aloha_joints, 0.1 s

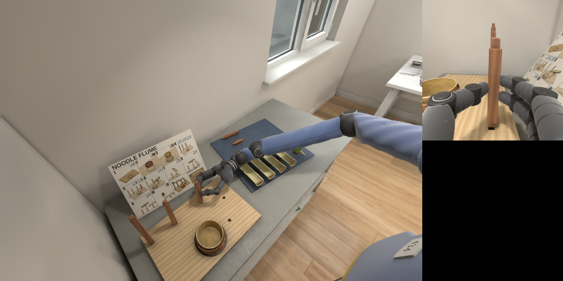R joints 54 43 -86 96 -10 36 142, 708 56 905, -3 100 -8, 100 3 -2, 14, tips 0 -17 176, 15 19 178, -15 20 178. Torso joints 761. Base. Camera 279 275 1678, 59 -41 -69, -62 -78 -7
[0.944, 0.759, -1.499, 1.682, -0.168, 0.621, 2.477, 0.10, 0.000, -0.017, 0.176, 0.015, 0.019, 0.178, -0.015, 0.020, 0.178, 0.761, 0.000, 0.000, 0.000]

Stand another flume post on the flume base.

[0.931, 0.753, -1.498, 1.668, -0.161, 0.630, 2.466, 0.00, 0.000, -0.004, 0.171, 0.015, 0.004, 0.173, -0.015, 0.009, 0.174, 0.761, 0.000, 0.000, 0.000]
